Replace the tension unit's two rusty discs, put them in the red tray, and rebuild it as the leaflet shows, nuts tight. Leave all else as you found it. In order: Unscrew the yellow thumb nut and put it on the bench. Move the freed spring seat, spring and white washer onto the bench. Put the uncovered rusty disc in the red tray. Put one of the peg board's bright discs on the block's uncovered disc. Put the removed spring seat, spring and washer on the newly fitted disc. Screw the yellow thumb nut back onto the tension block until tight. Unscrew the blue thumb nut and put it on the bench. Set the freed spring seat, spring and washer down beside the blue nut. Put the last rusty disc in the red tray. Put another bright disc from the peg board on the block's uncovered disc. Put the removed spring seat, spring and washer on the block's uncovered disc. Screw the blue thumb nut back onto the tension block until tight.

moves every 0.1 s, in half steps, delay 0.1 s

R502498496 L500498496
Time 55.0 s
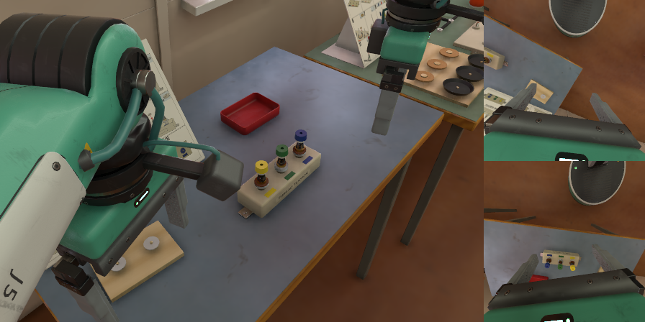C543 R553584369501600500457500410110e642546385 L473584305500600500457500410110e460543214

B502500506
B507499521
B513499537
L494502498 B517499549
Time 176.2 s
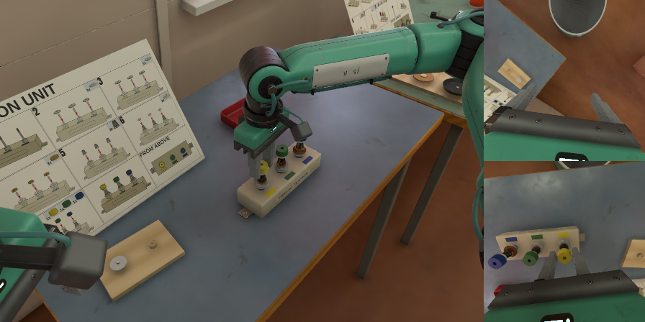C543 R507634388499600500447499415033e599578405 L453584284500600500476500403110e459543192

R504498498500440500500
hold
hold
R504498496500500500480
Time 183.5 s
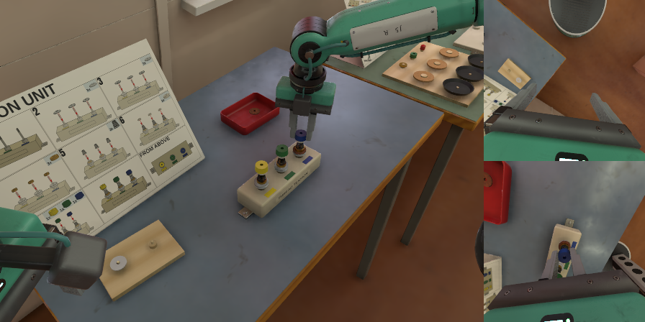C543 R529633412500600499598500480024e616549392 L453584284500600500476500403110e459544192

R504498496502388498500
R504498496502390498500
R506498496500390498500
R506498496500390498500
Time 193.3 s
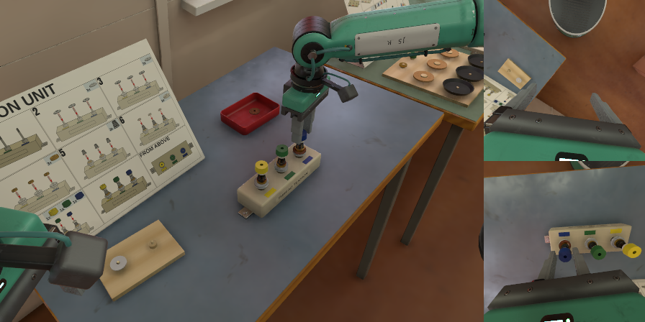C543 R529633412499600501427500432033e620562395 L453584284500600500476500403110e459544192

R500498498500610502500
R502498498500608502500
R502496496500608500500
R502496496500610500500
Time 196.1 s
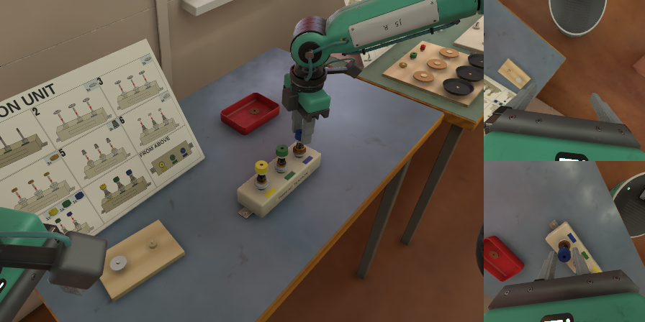C543 R529633412499600499536500407033e612541390 L453584284500600500476500403110e459544192

hold
hold
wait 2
R500496498500452500500
R502496498500406500500
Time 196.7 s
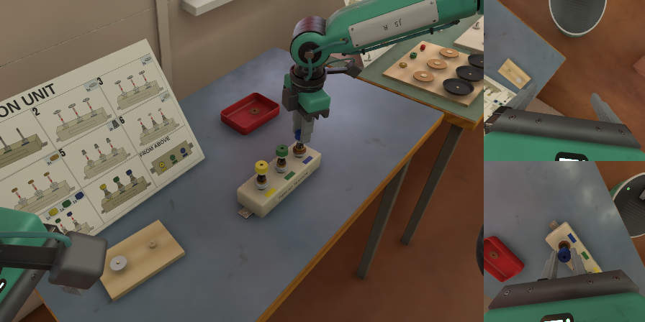C543 R529633412500600499540500408025e612542390 L453584284500600500476500403110e459544192

R502496496500392500500
R502496496500392500500e509536513
R502496496500390500500
R502496496500390500500
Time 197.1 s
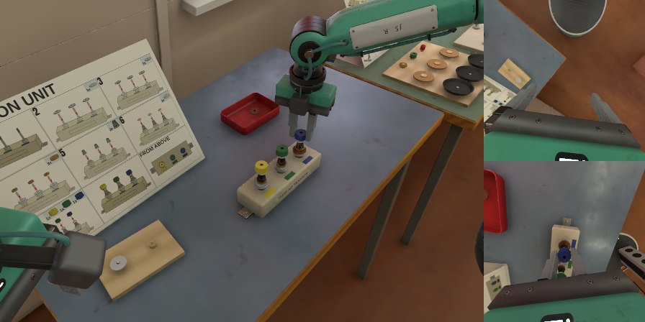C543 R529633412500600499594500467025e615547392 L453584284500600500476500403110e459544192

R504496496500392500500
R504496496500392498500
R504496496500392498500
R504496496500390500500
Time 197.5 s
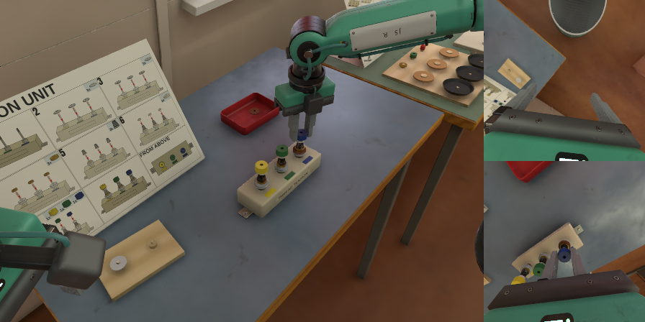C543 R529633412501600499588500548025e616552393 L453584284500600500476500403110e459544192

R506496496502390500500
R506496496502392498500
R506496496500392498500
R506496498500390498500
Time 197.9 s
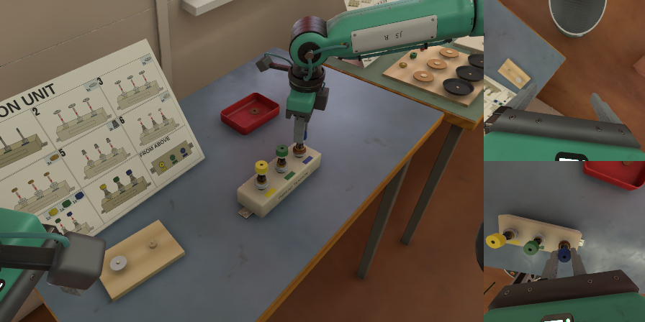C543 R528633412500600500523500597025e618555394 L453584284500600500476500403110e459544192

R506496498502390498500
R506496498502392498500
R506496498502392498500e502520506
R506496500502392498500
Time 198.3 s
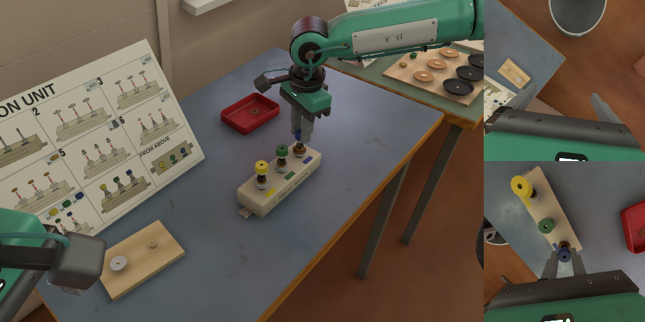C543 R528633412500600500443500582025e618558394 L453584284500600500476500403110e459544192

R506496500502392498500
R506496500504390500500
R506496500502390500500
R506496500502392500500
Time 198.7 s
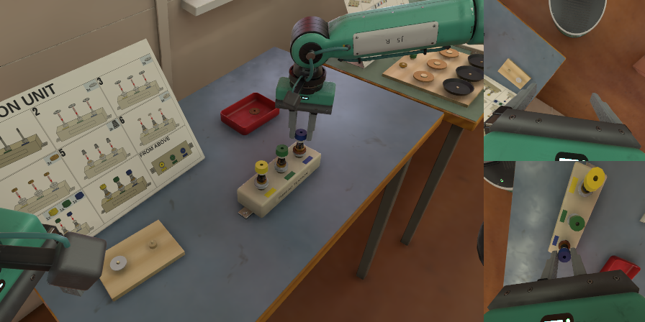C543 R529633411500600500401500513025e619560395 L453584284500600500476500403110e459544192

R504496500502392500500
R504496500502390500500
R504496500502390500500
R504496500502398500510
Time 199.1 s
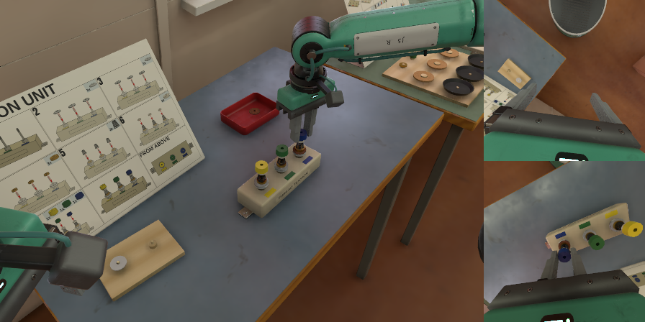C543 R529633411499600500424499435025e620562395 L453584284500600500476500403110e459544192

R504496500502436500508
R502498498500486500500
R500498496500544500500e498508504
R500498498500588500500
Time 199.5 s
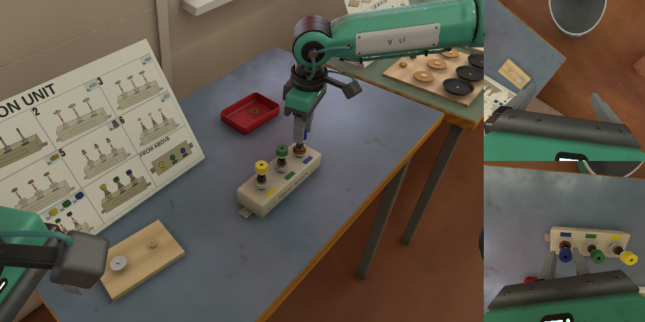C543 R529633412499600500448499415033e620562395 L453584284500600500476500403110e459544192

R502498498500606500500
R502498498500610500500
R502498498500610502500
R500496498502608502500
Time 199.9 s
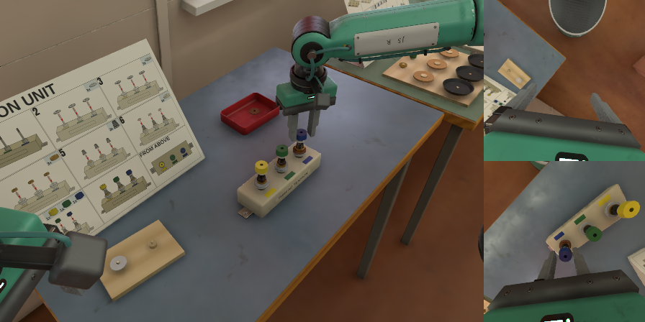C543 R529633412500600500402500478033e620561395 L453584284500600500476500403110e459544192

R502496496500608500500
R502498496500610500500e494502504
R502498498500610500500
R502498498500608502500
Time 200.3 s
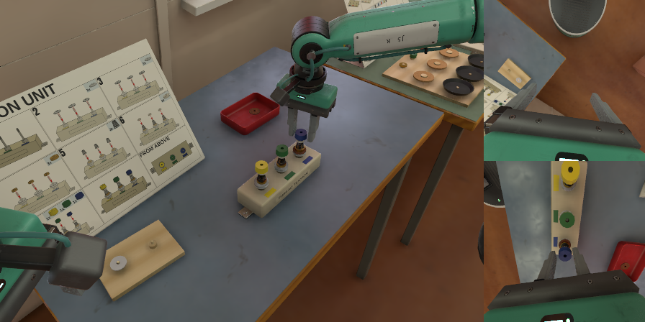C543 R529633412501600501425500566033e619559395 L453584284500600500476500403110e459544192

R502496498500608502500
R500496496500608500500
R500498496500610500500
R502498498500608500500
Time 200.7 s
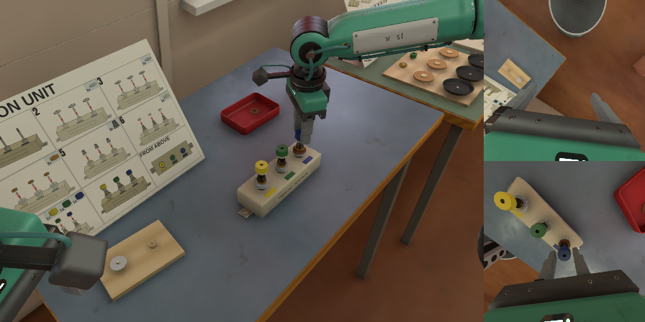C543 R529633412501600500488500599033e618557395 L453584284500600500476500403110e459544192

R502498498500608500500e494498502
R500496498500608500500
R500496498500610502500
R502498498502610502500
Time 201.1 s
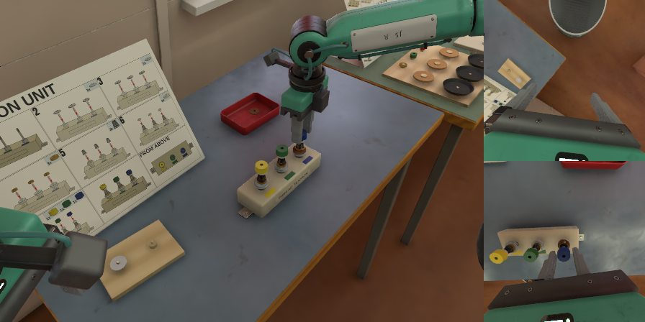C543 R529633412501600499566500575033e617555394 L453584284500600500476500403110e459544192

R502498496500608500500
R500496496500608500500
R502496498500608500500
R502498498500608500500e492488497
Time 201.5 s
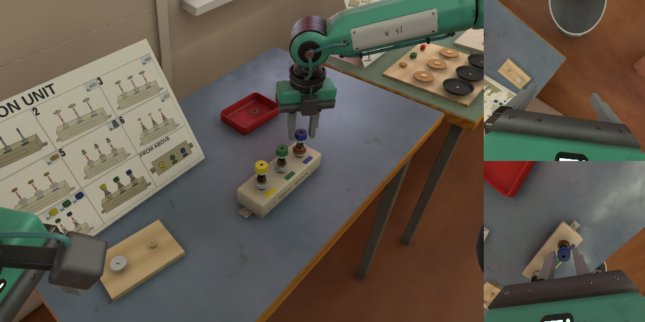C543 R529633412500600499600500502033e616551393 L453584284500600500476500403110e459544192

R502498498500610500500
R500498498500608502500
R500496498500608502500
R500496496500600500500
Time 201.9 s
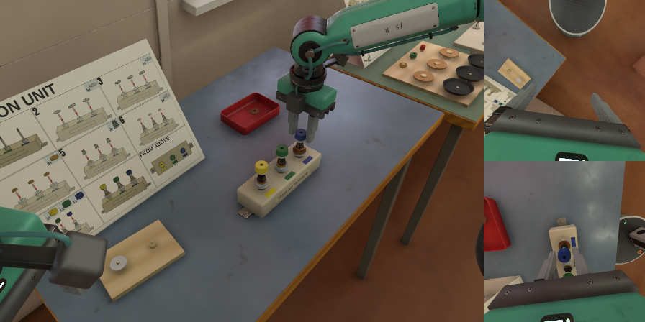C543 R529633412499600499569500427033e615546391 L453584284500600500476500403110e459544192

R502496498500564500500
R502498498
hold
R502498498500500500481
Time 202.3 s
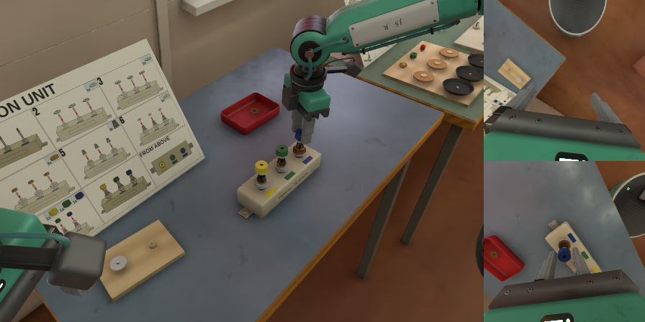C543 R529633412499600499536500407033e613542390 L453584284500600500476500403110e459544192

hold
hold
hold
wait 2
R500496498500454500500
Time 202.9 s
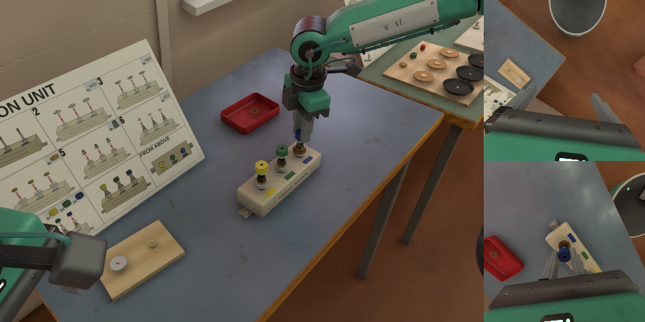C543 R529633412499600499536499407024e613542390 L453584284500600500476500403110e459544192

R502496498500406500500
R502498496500392500500
R502498496502392500500e509538515
R502498496500392500500
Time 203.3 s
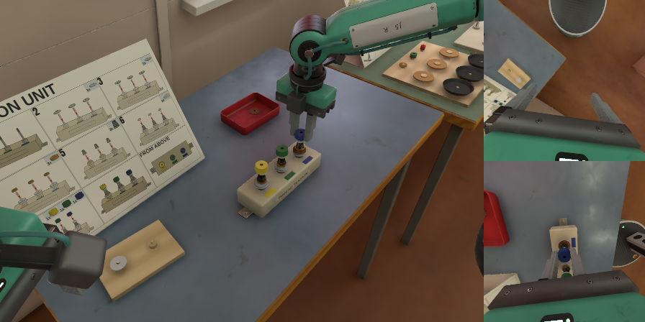C543 R529633412500600499585499448024e614546391 L453584284500600500476500403110e459544192

R502498496500390500500
R504498496500390500500
R504498496500392500500
R504498496500392500500
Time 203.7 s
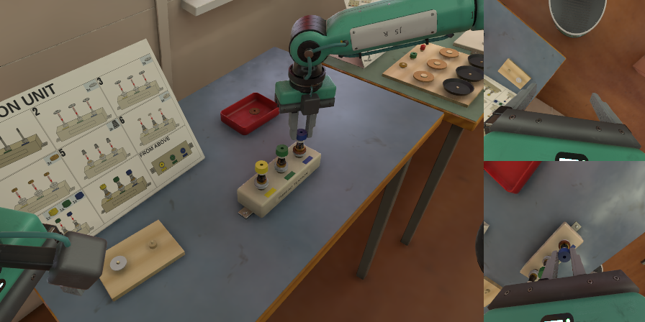C543 R529633412500600499596500529024e616552393 L453584284500600500476500403110e459544192

R504498496500390500500
R506498496500390500500
R506498496502390498500
R506498496502390498500
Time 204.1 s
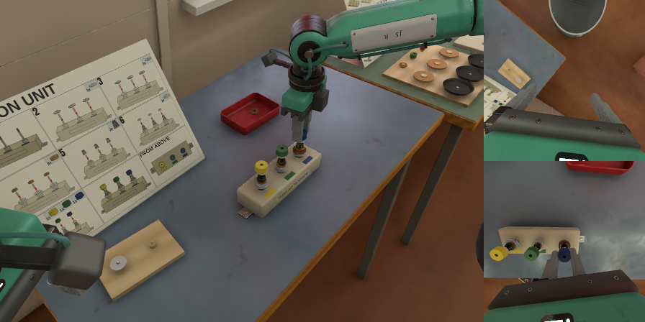C543 R529633412500600500543500590024e617555394 L453584284500600500476500403110e459544192

R506498498500392498500
R506498498500392498500
R506498498502392498500
R506498498502390498500e502520506
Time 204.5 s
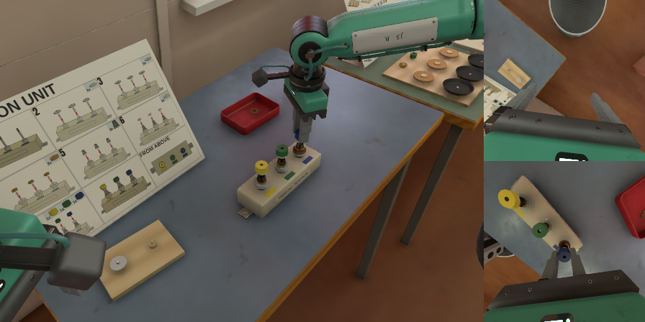C543 R528633412500600500453500588024e618558394 L453584284500600500476500403110e459544192

R506498500502390498500
R506498500502392498500
R506498500502392498500
R506498500502392498500
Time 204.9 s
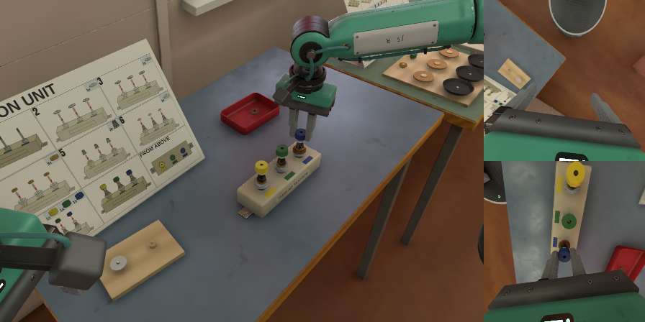C543 R529633411500600500403500523024e619561395 L453584284500600500476500403110e459544192

R504498500502392500500
R504498500502392500500
R504498500502392500500
R504498500502390500500
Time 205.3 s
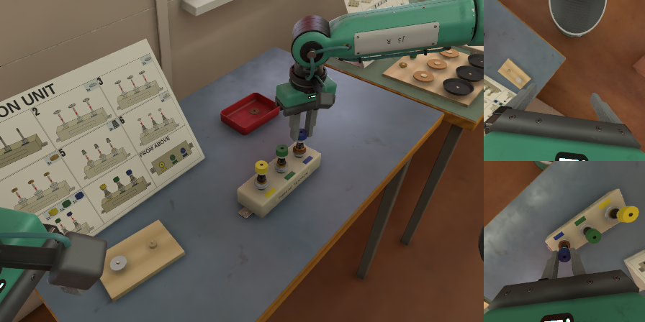C543 R529633411499600500412499453024e620561395 L453584284500600500476500403110e459544192

R504498500502398500510e500516504
R504498500502438500500
R502498498502478500500
hold
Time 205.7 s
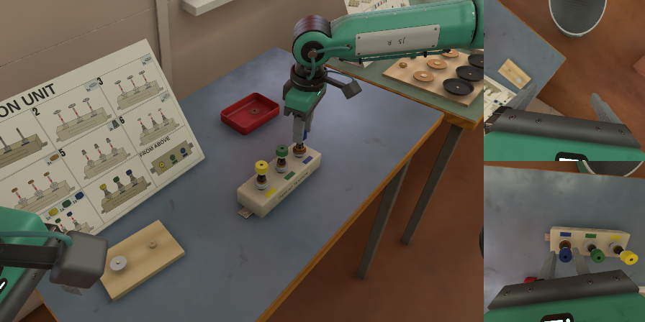C543 R529633412499600500453500412034e620563395 L453584284500600500476500403110e459544192

R500496496500508500500
R500496498500546500500
R502498498500588502500
R502498498500606502500
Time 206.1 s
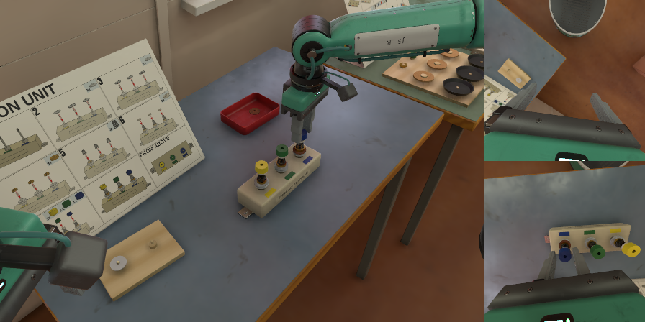C543 R529633412499600500434500425034e620563395 L453584284500600500476500403110e459544192

R502496496500608500500
R502498498500610500500
R500498498500610500500e492500503
R502498498500608500500
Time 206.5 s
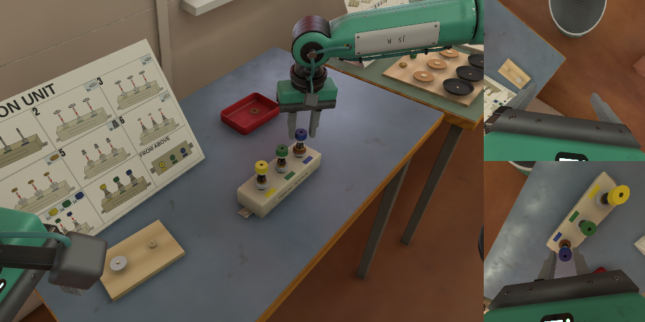C543 R529633412500600501400500499034e620561395 L453584284500600500476500403110e459544192

R502498498500610502500
R502496498500608502500
R502496496500608500500e496498502
R500498496500610500500
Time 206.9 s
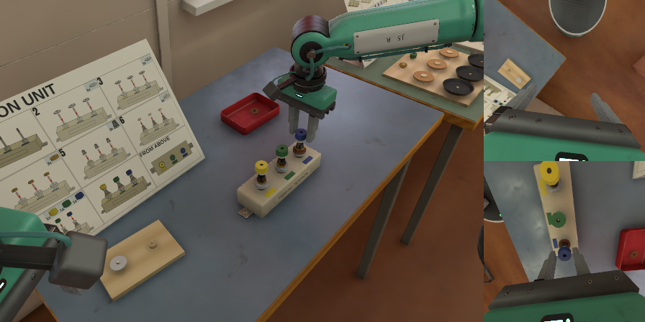C543 R529632412501600501432500574034e619559395 L453584284500600500476500403110e459544192

R500498498500610500500
R502498498500608500500
R502496498502608502500
R502496498502608500500
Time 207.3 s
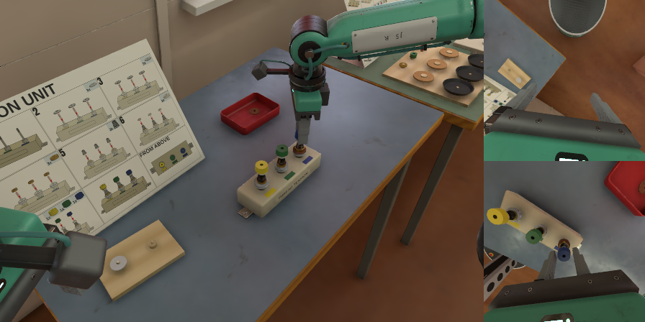C543 R529633412501600500520500598034e618556394 L453584284500600500476500403110e459544192

R500496496500610500500e494496502
R500498496500610502500
R502498498500608502500
R502498498500608500500
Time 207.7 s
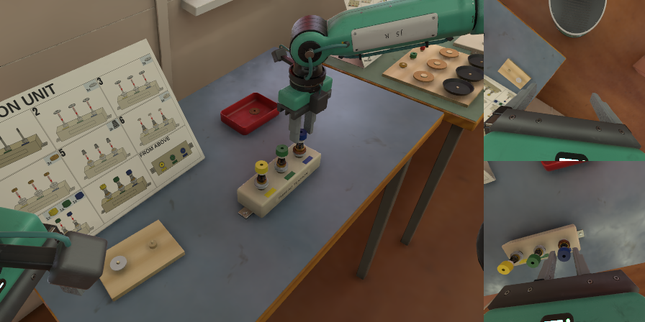C543 R529633412501600499580500559034e617554394 L453584284500600500476500403110e459544192

R500498498500608500500
R502498498500608500500
R502496498500610500500e492486497
R500496496500610500500
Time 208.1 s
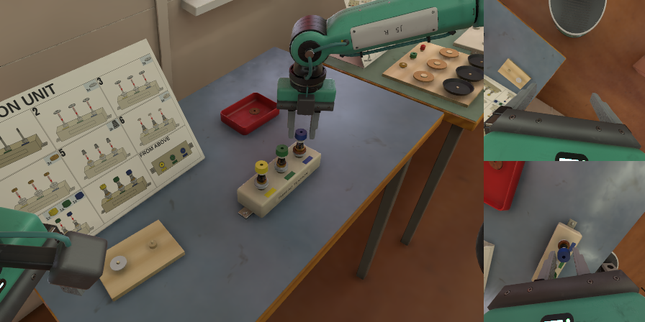C543 R529633412500600499598499480034e616550393 L453584284500600500476500403110e459544192

R500498498500608502500
R502498498500608502500
R502496496500600500500
R500496498500562500500e490492499
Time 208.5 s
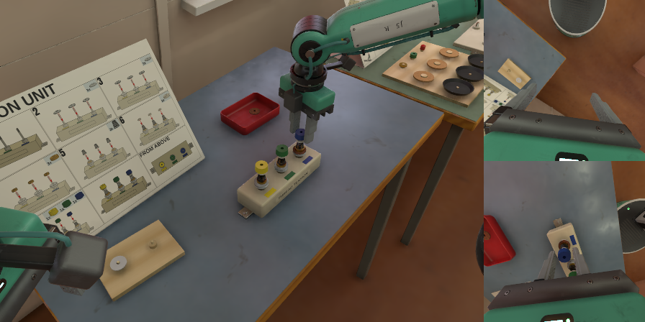C543 R529633412499600499552500414034e614544391 L453584284500600500476500403110e459544192

R500498498500522500500
hold
R502498498500500500481
hold
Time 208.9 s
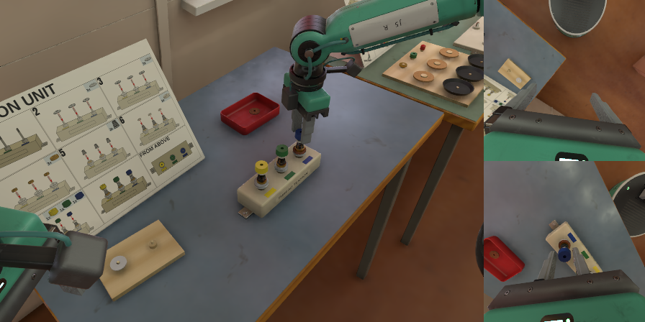C543 R529633412500600499535499406034e613543390 L453584284500600500476500403110e459544192

hold
hold
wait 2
R502496498500454500500
R502496498500406500500
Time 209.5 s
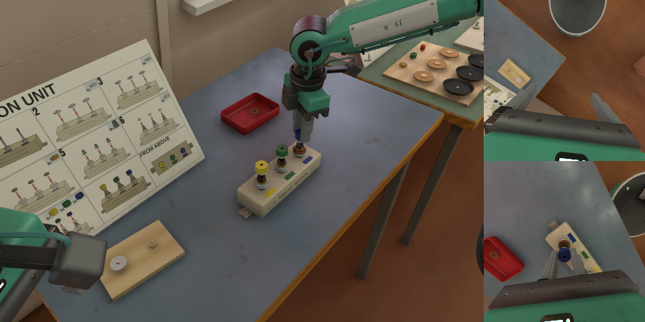C543 R529633412500600499539499408025e613543390 L453584284500600500476500403110e459544192

R502496498500392500500
R502496496500392500500
R502496496500392500500
R504496496500390500500
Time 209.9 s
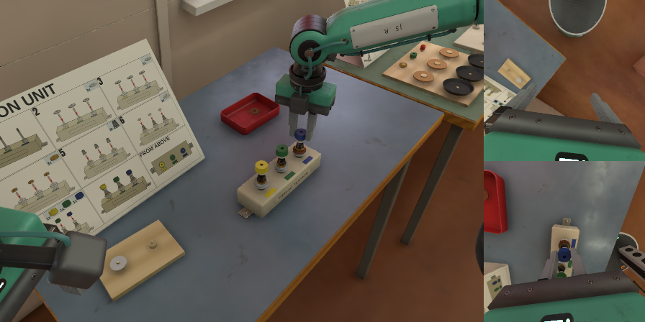C543 R529633412500600499597500476025e616549392 L453584284500600500476500403110e459544192

R504496496500390500500
R504496496502392500500
R504496496502392500500
R504498496500390498500
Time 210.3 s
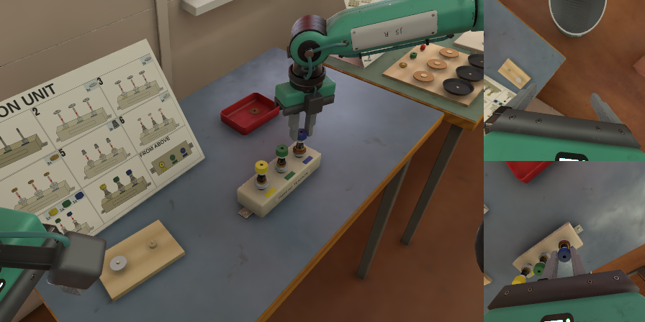C543 R529633412500600500588500547025e617552393 L453584284500600500476500403110e459544192

R504498496500390498500e501528510
R506498498500390498500
R506498498500390498500
R506498498502392498500
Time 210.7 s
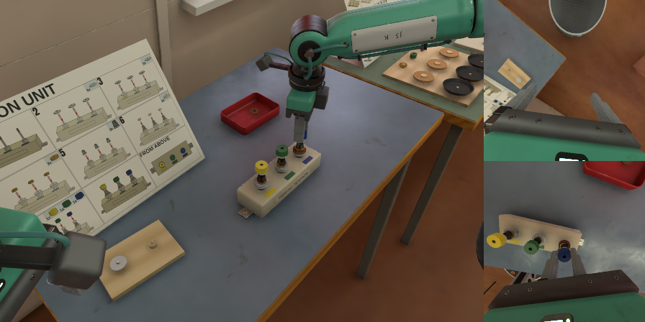C543 R529632412501600500523500597025e618557394 L453584284500600500476500403110e459544192

R506498498502392498500
R506498498502390498500
R506498498502390500500
R506498498502392500500
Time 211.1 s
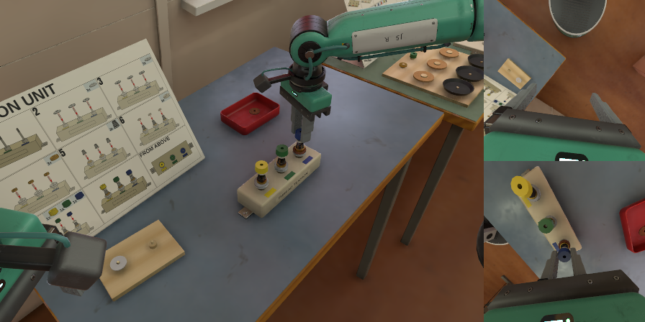C543 R529632412500600500443500582025e618559395 L453584284500600500476500403110e459544192

R506498498502390500500
R506498500502390500500
R504498500502392500500e502516504
R504498500502392500500
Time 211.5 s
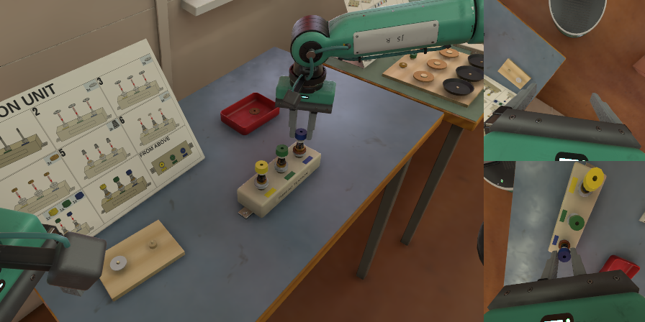C543 R529632412500600500401500513025e619560395 L453584284500600500476500403110e459544192

R504498500502392500500
R504498500502390500500
R504498500502390500500
R504498498502400500510
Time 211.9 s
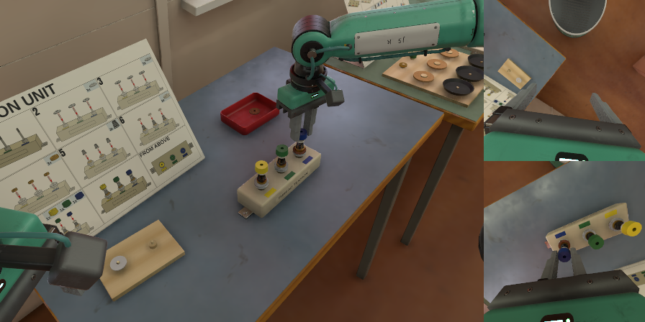C543 R529632412499600500431499427025e620563395 L453584284500600500476500403110e459544192

R504498498502438500508
hold
hold
R500496496500506500500
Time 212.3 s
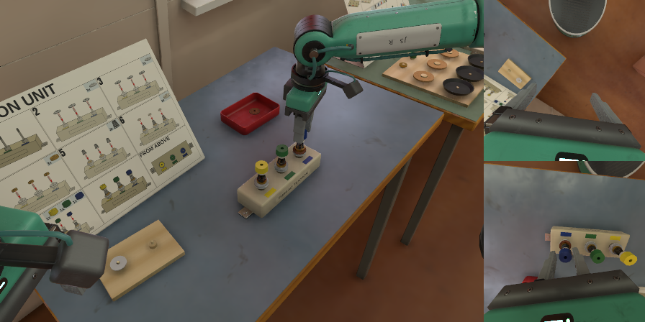C543 R529632412499600500453500411033e621563395 L453584284500600500476500403110e459544192

R500496498500534500500
R502498498500566500500e496506504
R502498498500580500500
R500498498500574500500
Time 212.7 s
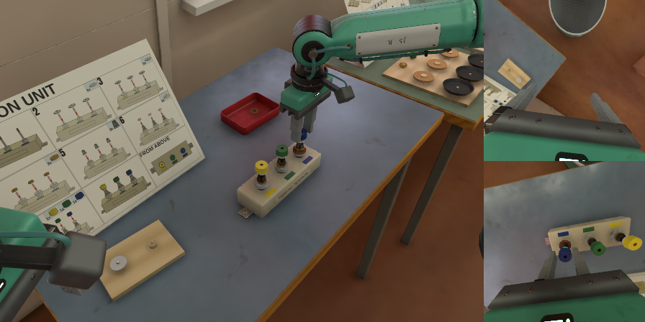C543 R529632412499600501422500438033e620563395 L453584284500600500476500403110e459544192

R502498498500546500500
hold
hold
R500496496500500500482
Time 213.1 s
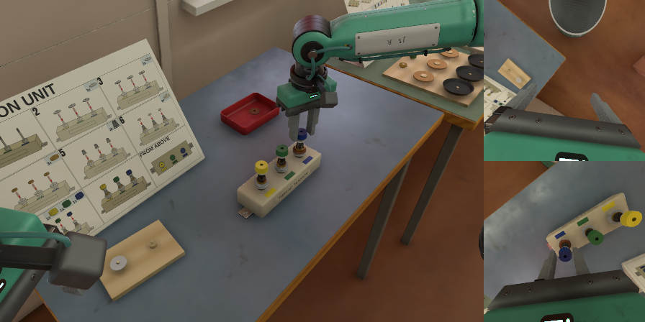C543 R529632412500600501411500455033e620562395 L453584284500600500476500403110e459544192

hold
R502498498
hold
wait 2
R502498498500468500500
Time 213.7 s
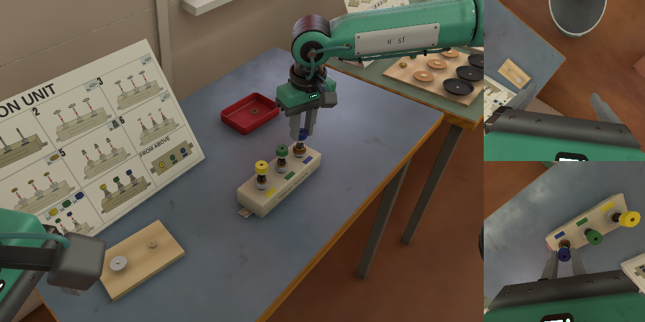C543 R529632412499600500411500455025e620562395 L453584284500600500476500403110e459544192

R502498498500438500500
R504496498500428500500
R504496498502432500500
R504496498502458500500
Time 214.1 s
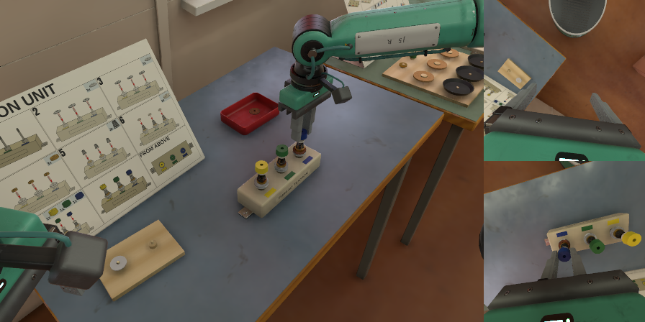C543 R529632412499600500438499422025e620563395 L453584284500600500476500403110e459544192

hold
R504496498500498498500
hold
hold
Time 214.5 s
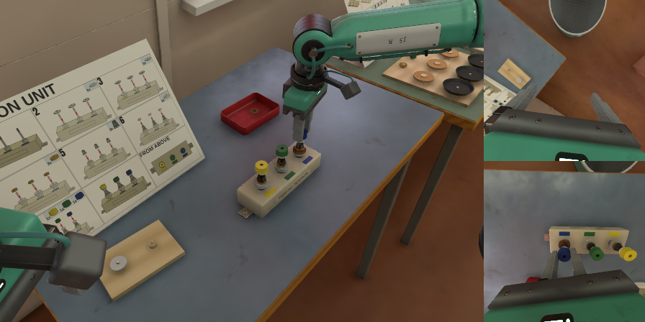C543 R529632412499600500448499414025e620563395 L453584284500600500476500403110e459544192

R504484498
R504468494500502500500
R516462477500508500500
R527466456500518500500
